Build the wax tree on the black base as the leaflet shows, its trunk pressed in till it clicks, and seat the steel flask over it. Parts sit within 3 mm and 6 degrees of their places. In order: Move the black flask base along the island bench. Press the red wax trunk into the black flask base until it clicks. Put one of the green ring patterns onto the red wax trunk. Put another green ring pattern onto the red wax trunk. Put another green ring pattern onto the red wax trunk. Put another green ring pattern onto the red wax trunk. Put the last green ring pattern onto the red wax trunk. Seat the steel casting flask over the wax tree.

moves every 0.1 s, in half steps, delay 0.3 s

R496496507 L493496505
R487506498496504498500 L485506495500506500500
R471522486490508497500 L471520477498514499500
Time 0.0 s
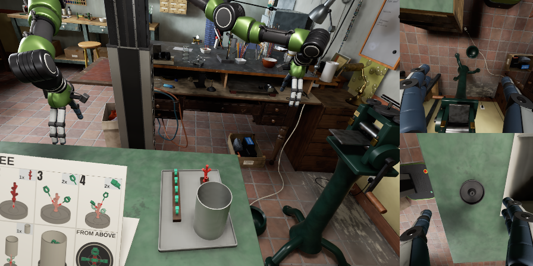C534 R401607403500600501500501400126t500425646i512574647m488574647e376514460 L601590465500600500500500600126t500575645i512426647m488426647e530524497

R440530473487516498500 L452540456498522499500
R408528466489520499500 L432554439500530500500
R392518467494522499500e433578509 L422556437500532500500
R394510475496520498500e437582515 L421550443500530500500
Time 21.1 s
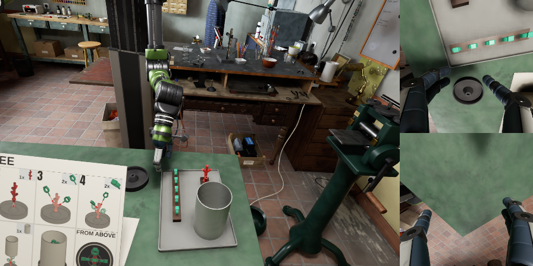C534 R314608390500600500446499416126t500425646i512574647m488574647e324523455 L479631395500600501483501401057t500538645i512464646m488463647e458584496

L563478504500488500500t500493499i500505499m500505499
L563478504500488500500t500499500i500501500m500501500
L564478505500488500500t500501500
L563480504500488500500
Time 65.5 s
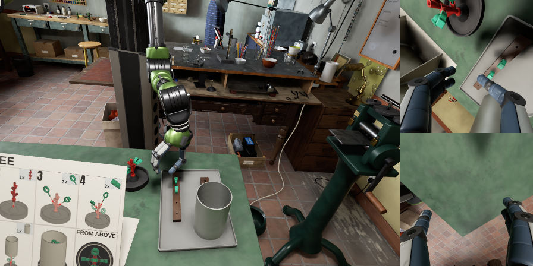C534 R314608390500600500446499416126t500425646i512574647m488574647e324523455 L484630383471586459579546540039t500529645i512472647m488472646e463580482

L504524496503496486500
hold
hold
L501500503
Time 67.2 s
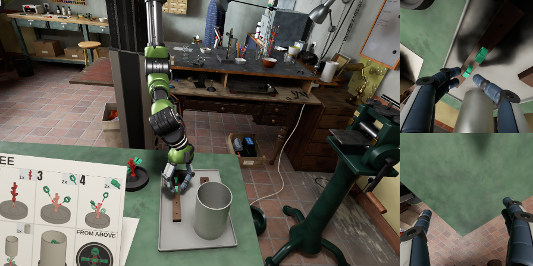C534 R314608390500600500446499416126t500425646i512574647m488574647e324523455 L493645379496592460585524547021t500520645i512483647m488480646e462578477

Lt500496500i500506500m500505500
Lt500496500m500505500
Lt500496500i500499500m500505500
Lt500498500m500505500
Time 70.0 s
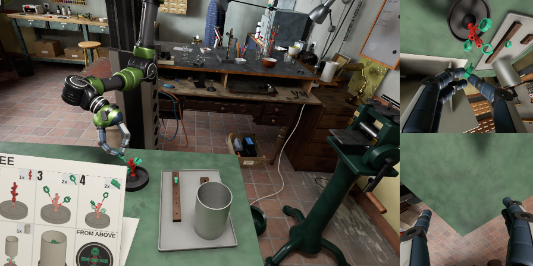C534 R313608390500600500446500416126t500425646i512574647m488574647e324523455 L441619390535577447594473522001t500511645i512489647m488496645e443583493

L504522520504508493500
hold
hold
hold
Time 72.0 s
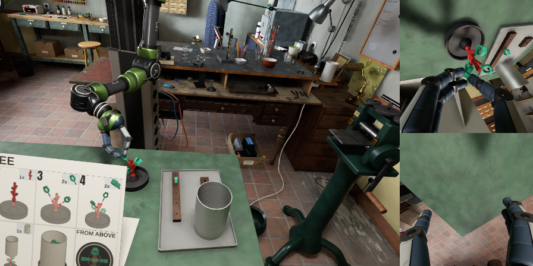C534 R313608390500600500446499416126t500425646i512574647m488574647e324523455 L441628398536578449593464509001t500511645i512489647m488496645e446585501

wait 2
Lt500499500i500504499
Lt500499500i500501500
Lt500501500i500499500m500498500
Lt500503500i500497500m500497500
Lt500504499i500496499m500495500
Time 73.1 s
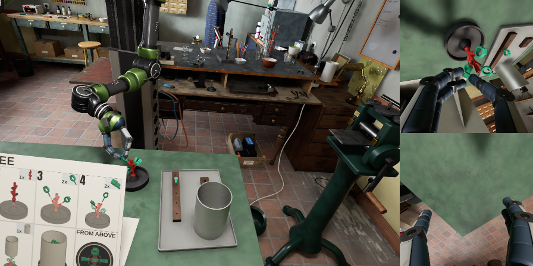C534 R313608390500600500446499416126t500425646i512574647m488574647e324523455 L442629398536578449593464509006t500513645i512487647m488493645e446585501

hold
hold
hold
hold
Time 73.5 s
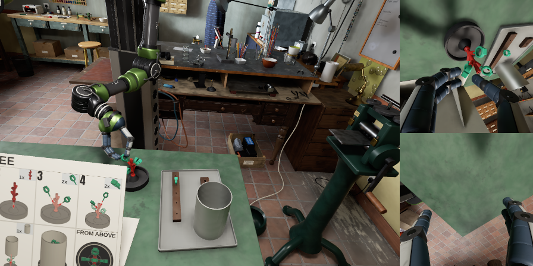C534 R313608390500600500446499416126t500425646i512574647m488574647e324523455 L442629398536578449593464509018t500519645i512482647m488484646e446585501

hold
L496492503t500508500i500492500m500491500
L491488505t500510500i500490500m500489500
L485478508
L481468511501500503500
L487450518501498512500
L503434526503494521500
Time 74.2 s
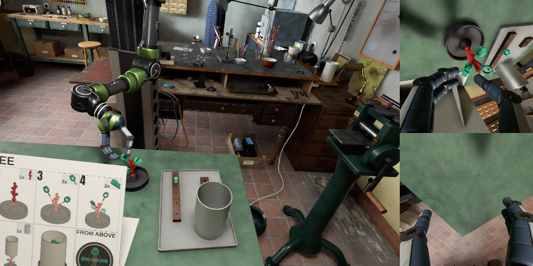C534 R313608390500600500446499416126t500425646i512574647m488574647e324523455 L441629398536578449593464509026t500522645i512479647m488479646e446585501

L542434528504488529500
L583446526504484529500
L615472516505480527500
L628494507503478526500
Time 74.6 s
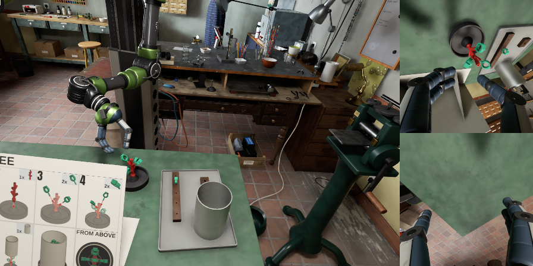C534 R313608390500600500446500416126t500425646i512574647m488574647e324523455 L439623400533579449594467510039t500529645i512472647m488472646e447585503

L632514499502476523500
L630528490500474522500
L622542480501472525500
L614554467501472530500
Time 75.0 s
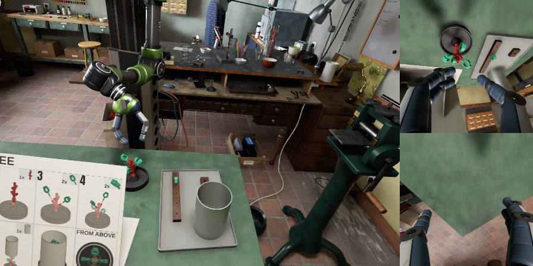C534 R313608390500600499446499416126t500425646i512574647m488574647e324523455 L454615404523586455597484519039t500529645i512472647m488472646e451586507

L604566456501474534500
L596574449500478536500
L579574452500480536500
L560568460500484531500
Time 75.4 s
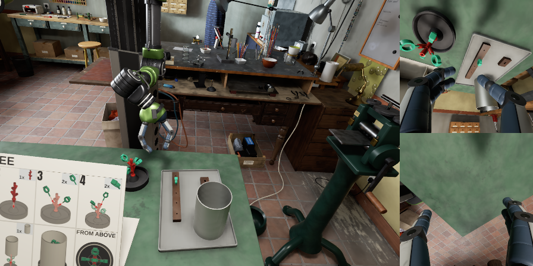C534 R313608390500600499446499416126t500425646i512574647m488574647e324523455 L473621401518589458595496532039t500529645i512472647m488472646e453586503

L538552472501488525500
L522538482500492518500
L511520492499494511500
hold
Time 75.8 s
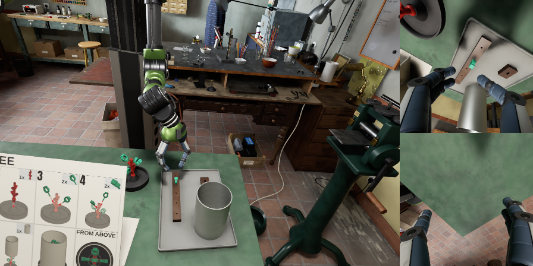C534 R314608390500600500446499416126t500425646i512574647m488574647e324523455 L489634392503592460588517545039t500529645i512472647m488472646e457584492

hold
L499500502500500500500
hold
hold
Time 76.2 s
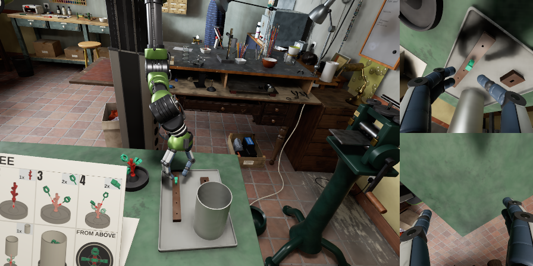C534 R314608390500600500446499416126t500425646i512574647m488574647e324523455 L492640390497592460584524548039t500529645i512472647m488472646e459583488

L499498502
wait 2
L499510502500502500500t500496500i500505500m500504500
L499522502
L499528502i500505500m500504500
L499522502500502500500t500496500i500505500m500504500
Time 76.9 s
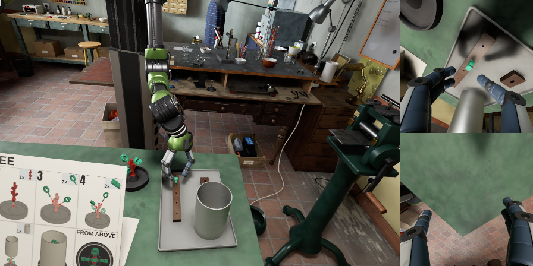C534 R314608390500600500446499416126t500425646i512574647m488574647e324523455 L492640390496592460584524548039t500529645i512472647m488472646e459582488

L499512502i500505500m500504500
Lt500496500i500505500m500504500
L498500504t500496500i500505500m500504500
Li500505500m500504500
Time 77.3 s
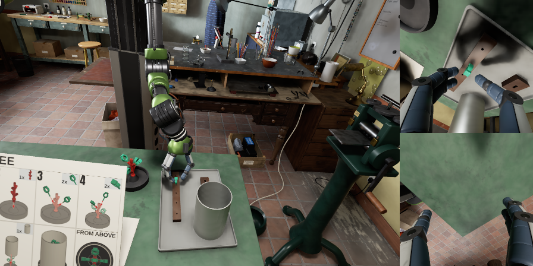C534 R314608390500600500446499416126t500425646i512574647m488574647e324523455 L492644389496592460585524548030t500524645i512478647m488476646e459582488

Lt500496500i500505500m500504500
Lt500496500i500505500m500504500
Li500505500m500504500
Lt500496500i500505500m500504500
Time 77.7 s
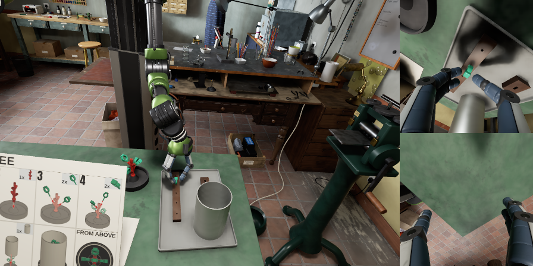C534 R314608390500600500446499416126t500425646i512574647m488574647e324523455 L491645390496592461585524547019t500519645i512484647m488482646e459582488

Li500505500m500504500
Lt500496500i500505500m500504500
Lt500496501i500501500m500504501
Lt500501500m500504500
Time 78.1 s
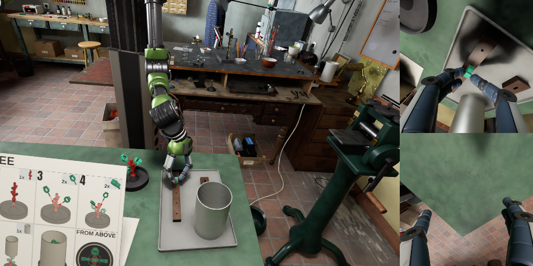C534 R314608390500600500446499416126t500425646i512574647m488574647e324523455 L491645390496592461585524547010t500515645i512490647m488486646e459582488

Lt500502500m500505500
Li500501499m500506500
L501494503t500498500i500502499m500501500
L501488503t500495498i500504498m500501498
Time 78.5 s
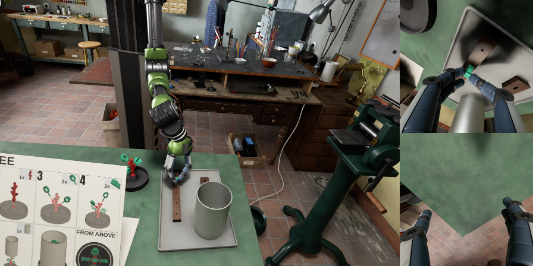C534 R314608390500600500446499416126t500425646i512574647m488574647e324523455 L491644390496592460585524547006t500514646i512490647m488490647e459582488

L501478503t500496499i500504499m500500499
L499470502t500497499
L499462502i500504499
L496456503
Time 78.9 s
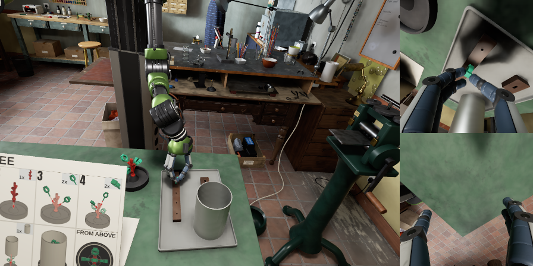C534 R314608390500600500446499416126t500425646i512574647m488574647e324523455 L492644390496592460585524547003t500513645i512491647m488494646e459582488

L485448508500506500500
L468440515498514499500
L448430523498522499500
L434424530499526497500
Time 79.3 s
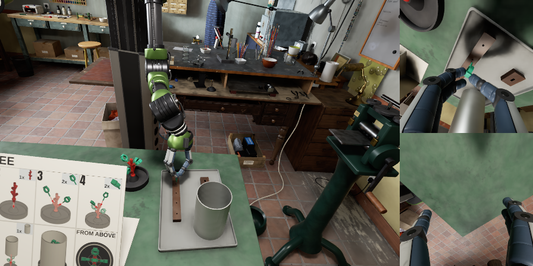C534 R314608390500600500446499416126t500425646i512574647m488574647e324523455 L491637390496592460585524547003t500513645i512491647m488494646e459583488

L425422534501526498500t500497499i500505498
L419422533500526500500m500501500
L412426533500526500500t500496499i500506498m500501499
L408434528502528501500m500502499
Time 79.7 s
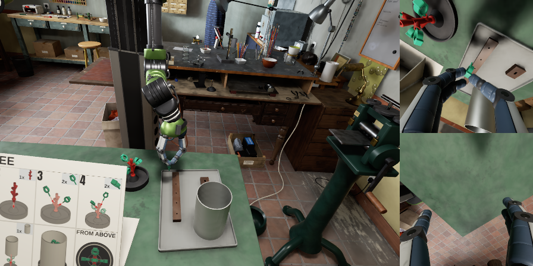C534 R314608390500600500446499416126t500425646i512574647m488574647e324523455 L483626393492592461590523536003t500513645i512491647m488494646e457584493

L402454518501528503500
L400478504501530503500
L411506491501526503500t500496498i500507497
L429526485501522503500
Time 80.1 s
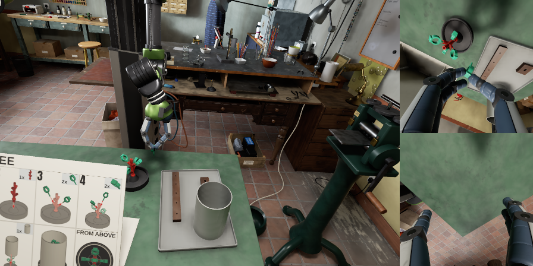C534 R313608390500600500446499416126t500425646i512574647m488574647e324523455 L468614398487592463595523522002t500512645i512491647m488495645e455585498

L452532485501516503500
L471528490499510502500
L485518495
hold
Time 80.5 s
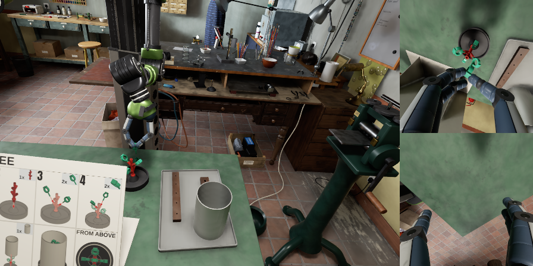C534 R313608390500600500446499416126t500425646i512574647m488574647e324523455 L454615397480592466597524509001t500512645i512491647m488495645e452585497

hold
hold
hold
hold
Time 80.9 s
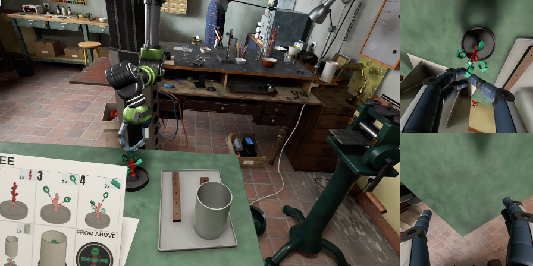C534 R313608390500600500446499416126t500425646i512574647m488574647e324523455 L451619395479592466597524506001t500512645i512491647m488495645e452585497

hold
L501498503502502501500
L499500502504502504500
L499502502506502505500
L500504500
L499506502503500504500
L499508502
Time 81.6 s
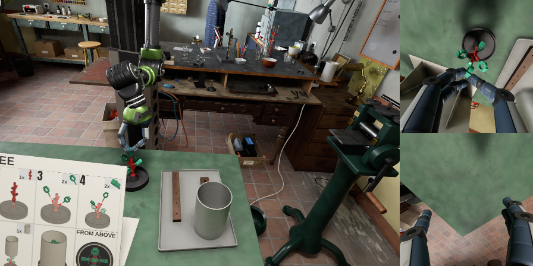C534 R313608390500600500446499416126t500425646i512574647m488574647e324523455 L451619395477592468597526505001t500512645i512491647m488495645e452585497

L499510502
L501512503
L501512503
L501512503
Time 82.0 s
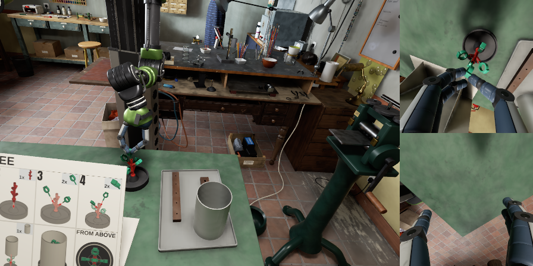C534 R313608390500600500446499416126t500425646i512574647m488574647e324523455 L450620395476592469596527505001t500512645i512491647m488495645e452585496

L499510502
hold
hold
hold
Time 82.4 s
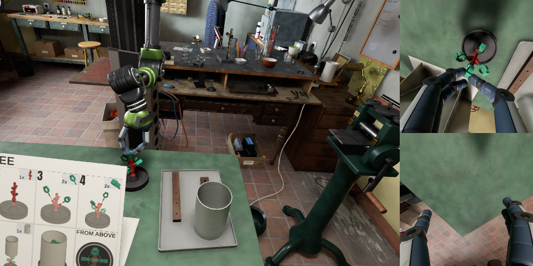C534 R313608390500600500446499416126t500425646i512574647m488574647e324523455 L451622395475592469596527505001t500512645i512491647m488495645e452585496

hold
Lt500497500i500508497
L501500503
hold
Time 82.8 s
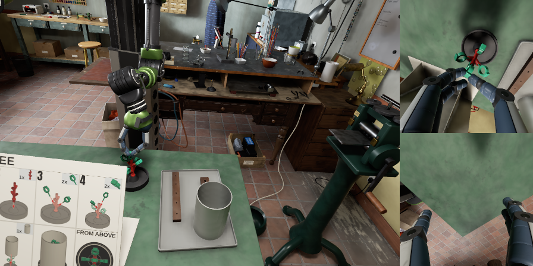C534 R313608390500600500446499416126t500425646i512574647m488574647e324523455 L450623395475592469596527505001t500512645i512491647m488495645e452585496

hold
hold
hold
Lt500498499i500504498
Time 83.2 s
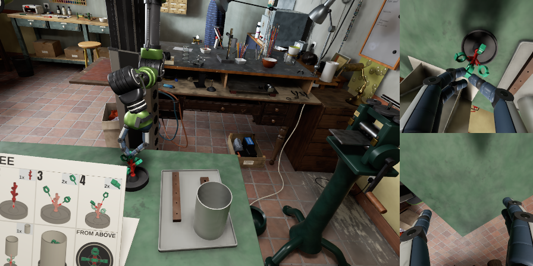C534 R313608390500600500446499416126t500425646i512574647m488574647e324523455 L450623395476592469596527505002t500512645i512491647m488495645e452585496

Lt500500499i500501500
Lt500502500i500498500m500498500
L499498502t500503500i500497500m500497500
Lt500504500i500496499m500495500
Lt500507501i500492500m500490501
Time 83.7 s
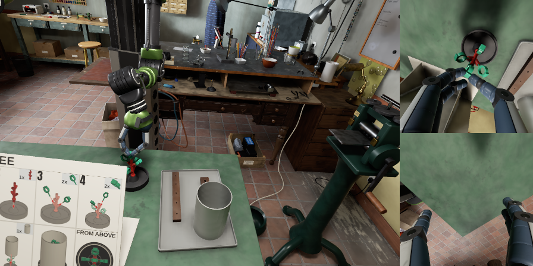C534 R313608390500600500446499416126t500425646i512574647m488574647e324523455 L451623395476592469596527505002t500513645i512491647m488495645e452585496

L501498503t500504500i500493500m500490501
Lm500492501
Li500498500
Lm500498501
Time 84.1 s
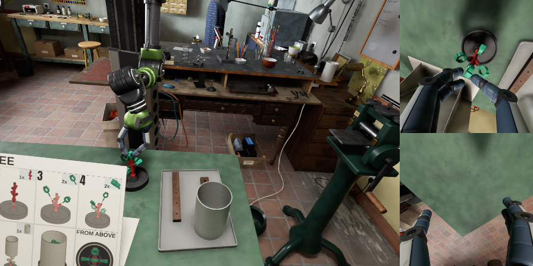C534 R313608390500600500446499416126t500425646i512574647m488574647e324523455 L450623395476592469596527505014t500518646i512485647m488489645e452585496

hold
hold
hold
hold
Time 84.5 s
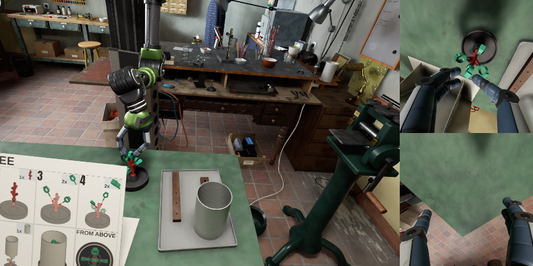C534 R313608390500600500446499416126t500425646i512574647m488574647e324523455 L451623395475592469596527505020t500519645i512482647m488483646e452585496

hold
L499492502t500504500i500496500m500495500
L499484502t500513500i500488500m500487500
L499472502t500520500i500480500m500479500
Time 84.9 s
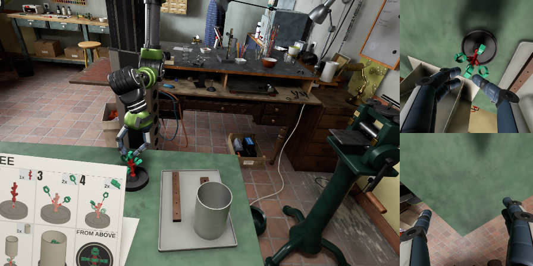C534 R313608390500600500446499416126t500425646i512574647m488574647e324523455 L451623395476592469596527505020t500519645i512482647m488482647e452585496

L503464499501502498500t500525500i500475500m500475500
L514464489500508496500t500527500i500472500m500473500
L529468477502516492500t500528500i500472499m500472499
L547476463501522489500t500528499i500474499m500472499
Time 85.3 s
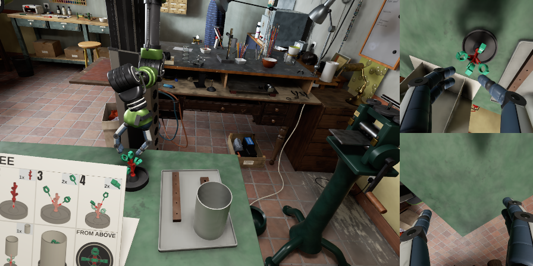C534 R313608390500600500446499416126t500425646i512574647m488574647e324523455 L450620395476592469596527505048t500534646i512468647m488468647e452585496

L559480453502524487500t500518500i500483500
L567482451503522486500t500510499i500488499m500489499
L570484450503522486500
L570482450502520487500i500498500m500499500
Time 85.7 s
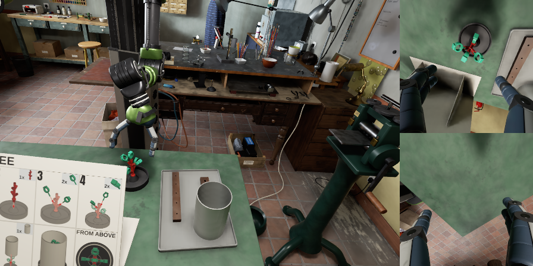C534 R313608390500600499446499416126t500425646i512574647m488574647e324523455 L454616392477593472597524498108t500564646i512438647m488438647e453584491

L571482450500520487500t500501500
L572482453500520487500
L572482453502520487500
L573482456503518486500
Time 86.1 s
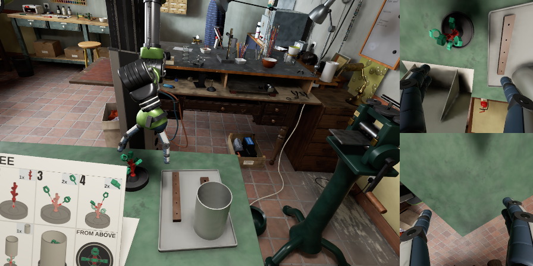C534 R313608390500600500446499416126t500425646i512574647m488574647e324523455 L467613382481595477598516485126t500574645i512427647m488427646e455581483

L573482456503518486500
L573484456503518486500
L575484457504520488500
L574486459504520488500
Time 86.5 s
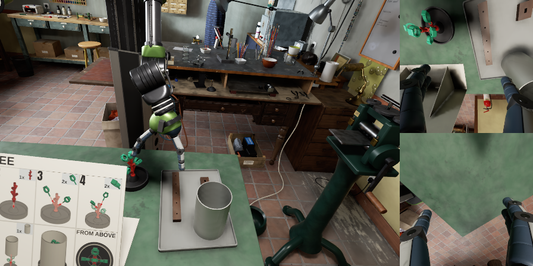C534 R314608390500600500446499416126t500425646i512574647m488574647e324523455 L479610374485597480596509474126t500574645i512427647m488427646e459577474

L576488459504520488500
L576492459506518487500
L578494460506518487500
L577496462506520487500
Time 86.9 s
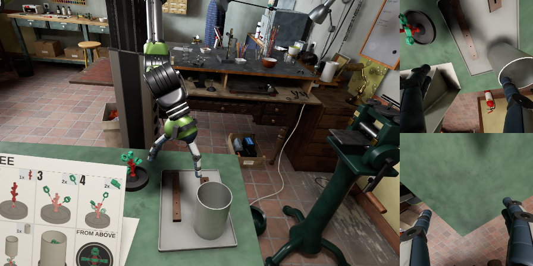C534 R314608390500600500446499416126t500425646i512574647m488574647e324523455 L491608367489598483593504464126t500574645i512427647m488427646e463573466

L579498463508522488500
L578502465510522489500
L575508466510524489500
L560516474511522492500
